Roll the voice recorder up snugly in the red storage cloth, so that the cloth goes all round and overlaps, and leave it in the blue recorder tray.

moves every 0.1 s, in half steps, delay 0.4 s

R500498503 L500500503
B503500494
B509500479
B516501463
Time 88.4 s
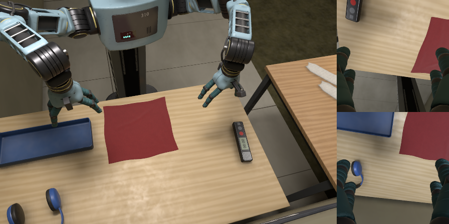C559 R442659343500600500592500540111t519434631i519566631m481566631r481434631e394623399 L560673374500600500408500460112t519566631i519434631m481434631r481566631e569630449

B519501455
B518500458
B512500473
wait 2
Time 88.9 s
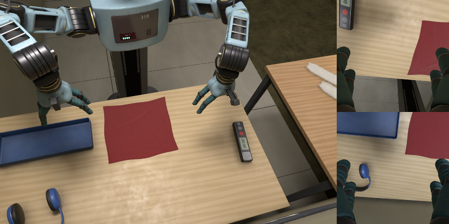C559 R434658342500600500595500533111t519434631i519566631m481566631r481434631e391623400 L553672363500600500405500468112t519566631i519434631m481434631r481566631e568630440

R504494513
hold
hold
L500502497
hold
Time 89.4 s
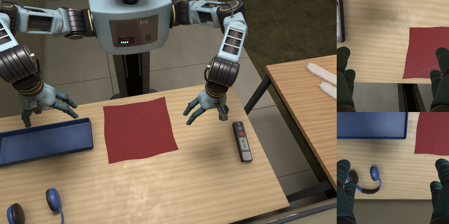C559 R426658341500600500596500526111t519434631i519566631m481566631r481434631e385623403 L546672354500600500403500474112t519566631i519434631m481434631r481566631e566630428

hold
hold
hold
hold
R507510501500496500500t500504500i500496500m500496500r500504500 L514508503500502500500t500495500i500505500m500505500r500495500
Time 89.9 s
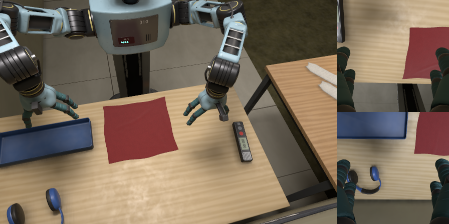C559 R426659340500600500596500526111t519434631i519566631m481566631r481434631e385623402 L546673354500600500404500474112t519566631i519434631m481434631r481566631e566630427

R514522503500490500500t500512500i500488500m500488500r500512500 L531520506t500488500i500512500m500512500r500488500
R527540504500482500500t500512500 L554536508500504500500t500488500i500512500m500512500r500488500
R537556503500476500500t500511500i500489500m500489500r500511500 L575548510500506500500t500489500i500511500m500511500r500489500
R544570501500470500500t500511500i500490500m500490500r500510500 L589558510500510500500t500498500i500503500m500503500r500497500
R549580501500464500500t500511500i500489500m500489500r500511500 L598564510500510500500t500488501i500518501m500518501r500482501
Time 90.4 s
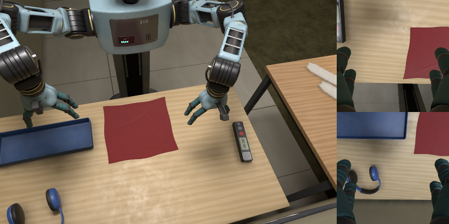C559 R426660340500600500596500528111t519437631i519564631m481564631r481436631e385624402 L548673354500600500403500474111t519563631i519436631m481436631r481564631e566630427

R552584501499462499500t500511500i500489500m500489500r500511500e510530470 L599566511500510500500t500496500i500504500m500504500r500496500
R552584501499462499500t500511500i500490500m500490500r500510500e513534467 L599568511500510500500t500499500i500500499m500500499r500500499
R551584503499464499500t500511500i500489500m500489500r500511500 L599566511499510499500t500491499i500513499m500513499r500486499
R551584503499462499500t500511500i500489500m500489500r500511500 L599566511499508499500t500501499i500498499m500498499r500502499
R552584501499462499500t500505499i500489499m500489499r500511499 L599566511499508499500
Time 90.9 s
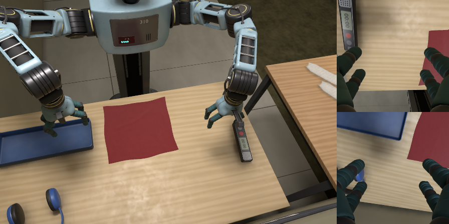C559 R435674340499600501588500548074t519456631i519547632m481547632r481453632e386627399 L565685355500600500402500480078t519547632i519454632m481454632r481547632e575636431

R552584501499462499500t500505499i500495499m500495499r500505499 L596568511499508499500
R547580501500466500500t500501500 L583574510499510499500
R541572501500470500500t500506499i500493499m500493499r500507499 L565578508500510500500
R533556501499476499500t500501500i500497500m500497500r500503500 L540570506
R523538503500482497500t500505499i500491499m500491499r500509499 L518556504499504499500
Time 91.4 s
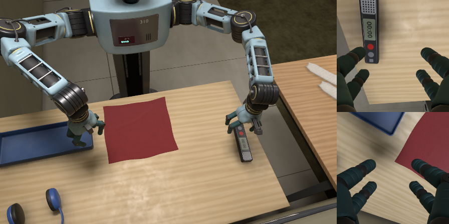C559 R447693339499600500570500571045t519470631i519532631m481532631r481468631e390633392 L588700357500600500401500487076t519547631i519454631m481454631r481546631e582644433

R511520503t500498501i500501501m500501501r500499501 L503532503
L497512503499502499500
hold
Rt500499500
R499500501
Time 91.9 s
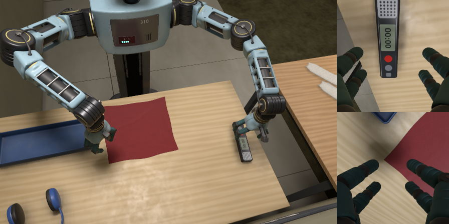C559 R455707339500600500554500584034t519474630i519525630m481525630r481475630e396639387 L599716357499600500400499493080t519548631i519452631m481452631r481548631e584653433

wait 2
R499498504 L497498506
L497496506
hold
R497498503
hold
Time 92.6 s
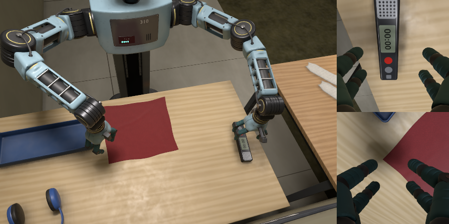C559 R455707339500600500554500584040t519472631i519528631m481528631r481472631e396639387 L599717357500600500400500493080t519548631i519452631m481452631r481548631e584653433

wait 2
L501512504
L507530504
L511552503
L514566503500498500500
L508572503
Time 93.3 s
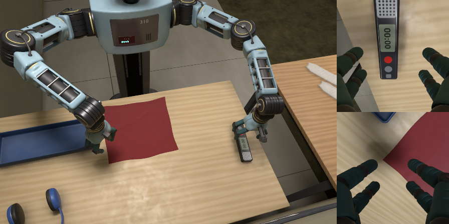C559 R455707339500600500554500584040t519472631i519528631m481528631r481472631e396639387 L599717358500600500400500493080t519548631i519452631m481452631r481548631e585653433

L504568504e490532484
L500558503e489526486
L500546503
L497528503
hold
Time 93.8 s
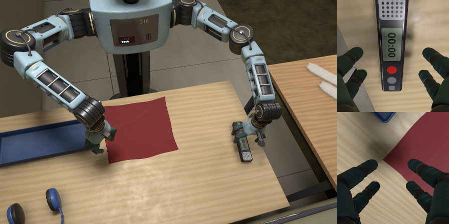C559 R455707339500600500554500584040t519472631i519528631m481528631r481472631e396639387 L601728358499600500400499492080t519548631i519452631m481452631r481548631e584659432

hold
hold
Lt500493500i500507500m500507500r500493500
Lt500487500i500513500m500513500r500487500
Lt500487500i500513500m500513500r500487500
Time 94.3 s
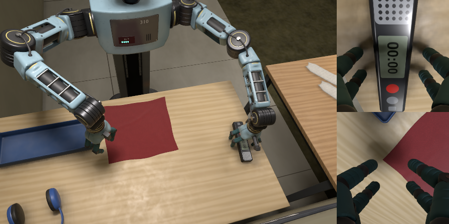C559 R455707339500600500554500584040t519472631i519528631m481528631r481472631e396639387 L601738358500600500400500492080t519548631i519452631m481452631r481548631e583663430

Lt500488500i500512500m500512500r500488500
Lt500488500i500512500m500512500r500488500
Lt500489500i500512500m500512500r500488500
Lt500498500i500504500m500504500r500496500
Lt500491498i500515497m500514497r500487497
Lt500483494i500527491m500527491r500475491
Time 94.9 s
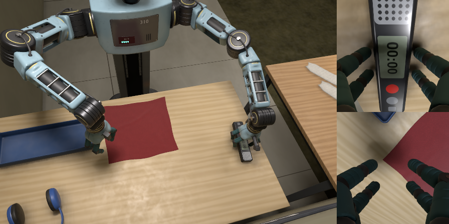C559 R455707339500600500554500584040t519472631i519528631m481528631r481472631e396639387 L601738358500600500400500492053t519534631i519465631m481465631r481536631e583663430

Lt500479493i500532488m500532488r500469488
hold
Li500531488r500471489
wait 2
L499478504500492500500
L494456503500484500500
L473434504499470499500
L443428509500460500500
L410444511500452500500
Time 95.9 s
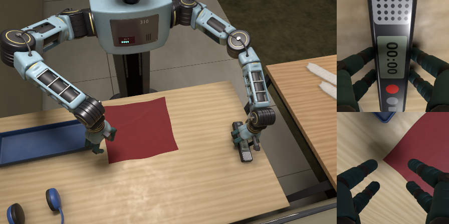C559 R455707339500600500554500584040t519472631i519528631m481528631r481472631e396639387 L601738358500600500400500492040t519527630i519471631m481472631r481528631e583663430

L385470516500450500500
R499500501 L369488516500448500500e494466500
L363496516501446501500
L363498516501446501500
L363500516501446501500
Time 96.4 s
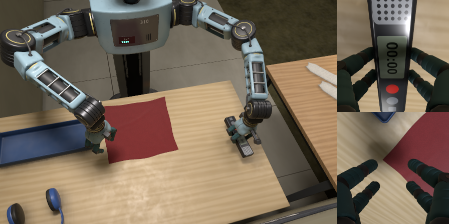C559 R455707339500600500554500584040t519472631i519528631m481528631r481472631e396639387 L591725359500600500406500466040t519527630i519471631m481472631r481528631e586655434

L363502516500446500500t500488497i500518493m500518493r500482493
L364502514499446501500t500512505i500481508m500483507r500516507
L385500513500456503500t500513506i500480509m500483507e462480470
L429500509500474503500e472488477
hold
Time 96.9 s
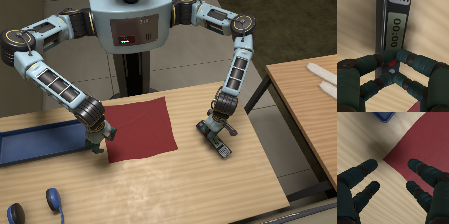C559 R455707339500600500554500584040t519472631i519528631m481528631r481472631e396639387 L561725362501600500428500431000t519510625i519497622m481495624r481506624e583648433

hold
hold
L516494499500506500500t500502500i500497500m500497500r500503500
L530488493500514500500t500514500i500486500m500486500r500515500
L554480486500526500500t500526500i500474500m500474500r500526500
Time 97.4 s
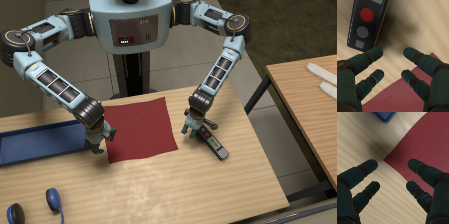C559 R455707339500600500554500584040t519472631i519528631m481528631r481472631e396639387 L543725364500600500446500416027t519522631i519479631m481479631r481521631e577644428

L572476479500534500500
L583472476500540500500r500515500
L585470474500540500500
L571474480500534500500
L552482487500526500500i500499500
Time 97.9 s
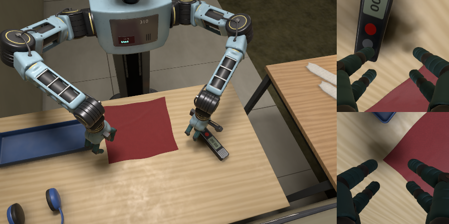C559 R455707339500600500554500584040t519472631i519528631m481528631r481472631e396639387 L549723362500600500438500422062t519540632i519462632m481462631r481538631e578645429

L528488494
L513494499499506499500
hold
hold
hold
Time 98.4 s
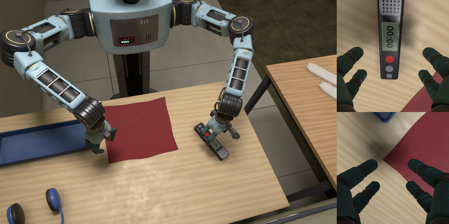C559 R455707339500600500554500584040t519472631i519528631m481528631r481472631e396639387 L565718357499600500420500440080t519548631i519452631m481452631r481548631e581647431

L500512503
L500528503
L500550506
L500566506
L500570506
L500566503
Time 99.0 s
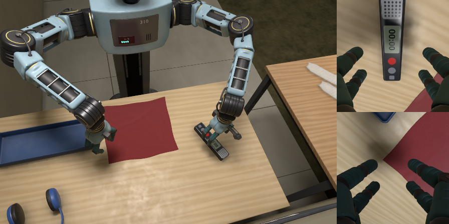C559 R455707339500600500554500584040t519472631i519528631m481528631r481472631e396639387 L566718356500600500419500441080t519548631i519452631m481452631r481548631e581647431

L500556503499500499500
L500544503e491516489
L500526503
hold
hold
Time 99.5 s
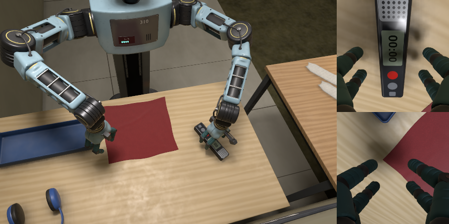C559 R455707339500600500554500584040t519472631i519528631m481528631r481472631e396639387 L566731357500600500419500441080t519548631i519452631m481452631r481548631e581653429

hold
Lt500495500i500506500m500507500r500494500
Lt500489500i500512500m500513500r500488500
Lt500489500m500513500r500488500
Lt500489500i500512500m500512500r500488500
Lt500488500i500512500m500512500r500488500
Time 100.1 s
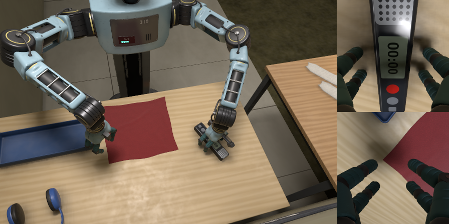C559 R455707339500600500554500584040t519472631i519528631m481528631r481472631e396639387 L566737357500600500419500441080t519548631i519452631m481452631r481548631e580655428

Lt500488500i500512500m500512500r500488500
Lt500495500i500505500m500504500r500496500
Lt500493498i500511497m500512497r500489497
Lt500484494i500526491m500527491r500474491
Lt500475490i500538483m500539483r500462483
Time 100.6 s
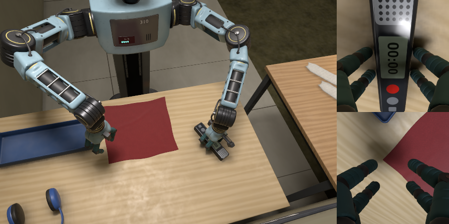C559 R455707339500600500554500584040t519472631i519528631m481528631r481472631e396639387 L566737357500600500419500441050t519533631i519467631m481468631r481533631e580655428

hold
hold
L499482504500494500500t500477492
L496462504500486500500m500538483
L480440506500476500500
L460428509500468500500
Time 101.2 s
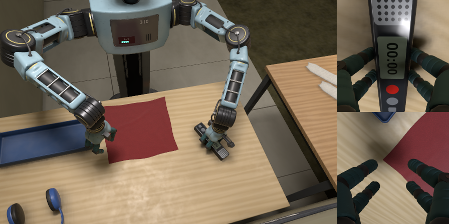C559 R455707339500600500554500584040t519472631i519528631m481528631r481472631e396639387 L566738357500600500419500441039t519527630i519472631m481472631r481528631e580655428

L428442513500460500500
L401464517500456500500
L383486519500456500500
L377494519500456500500e458478472
L377498519501454501500e450480468
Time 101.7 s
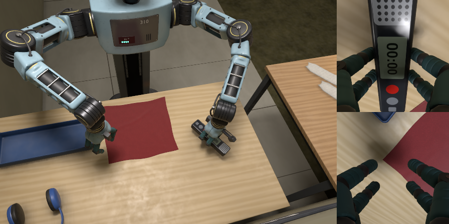C559 R455707339500600500554500584040t519472631i519528631m481528631r481472631e396639387 L562728358500600500429500429039t519527630i519472631m481472631r481528631e580651429

L377498521501454501500
L378498523500454503500
L380498521499454501500
L378498520499454501500
L378498520500454500500
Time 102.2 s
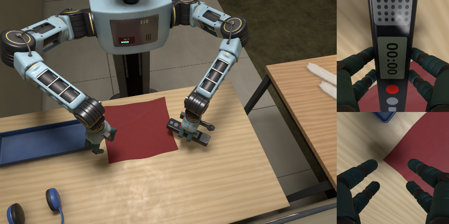C559 R455707339500600500554500584040t519472631i519528631m481528631r481472631e396639387 L536725361501600500458500409039t519527630i519472631m481472631r481528631e573644425

L377498521501454501500
L380498521500454500500
L384502520499456501500e417496476
L397510519499460501500e421502480
L429522514500474503500
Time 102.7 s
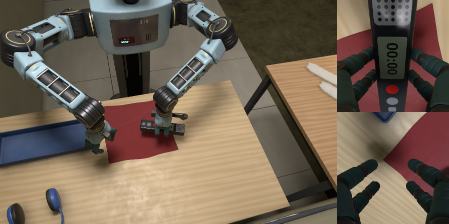C559 R455707339500600500554500584040t519472631i519528631m481528631r481472631e396639387 L509725366501600500492500400039t519527630i519472631m481472631r481528631e559641418

L462532510
L487524504
hold
hold
hold
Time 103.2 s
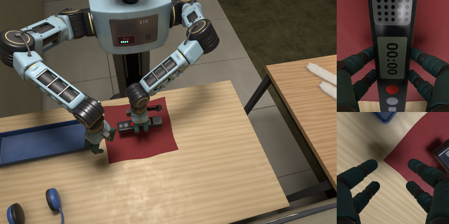C559 R455707339500600500554500584040t519472631i519528631m481528631r481472631e396639387 L487728370501600500521500402039t519527630i519472631m481472631r481528631e542641413

L500498503
hold
hold
L504498501
L506498503
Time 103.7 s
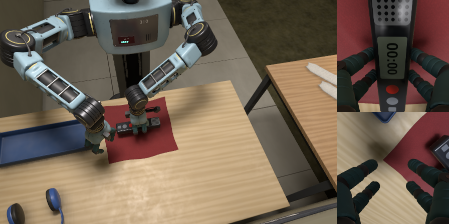C559 R455707339500600500554500584040t519472631i519528631m481528631r481472631e396639387 L486730370500600500521500402039t519527630i519472631m481472631r481528631e541643413

hold
hold
hold
L501512501499498499500
L501526501
L501536501
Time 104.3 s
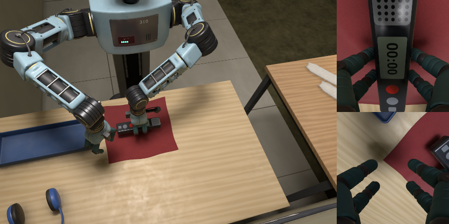C559 R455707339500600500554500584040t519472631i519528631m481528631r481472631e396639387 L486731370500600500521500402039t519527630i519472631m481472631r481528631e541643413

L501534501
L500522503
L501510504
hold
hold
hold
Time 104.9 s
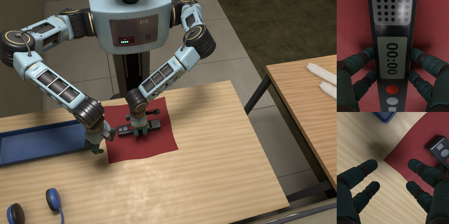C559 R455707339500600500554500584040t519472631i519528631m481528631r481472631e396639387 L486736369501600500522500402039t519527630i519472631m481472631r481528631e540646412

L501498501
hold
hold
hold
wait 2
Lt500478493i500537483m500538482
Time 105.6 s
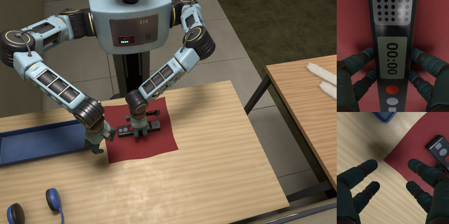C559 R455707339500600500554500584040t519472631i519528631m481528631r481472631e396639387 L486737369500600500522500402039t519527630i519472631m481472631r481528631e540646411

hold
Lt500479493i500536484m500537483r500465485
R503500503 Lt500490498i500518495m500519495r500482495
R504502504 Lt500501500i500499500m500499500r500501500
R507504504 L501488504500494500500t500502500i500497500m500497500r500502500
R510506504 L501472504500488500500t500504500i500496500m500496500r500504500
R513510504 L503448503500476500500t500511500i500489500m500489500r500511500
R516512507 L504428501500468500500t500518500i500483500m500482500r500518500
R517514508 L518422493500460500500t500514500i500486500m500485500r500515500
R520516508 L538430484500458500500m500491500r500509500
R521518507 L561448473500458500500m500497500
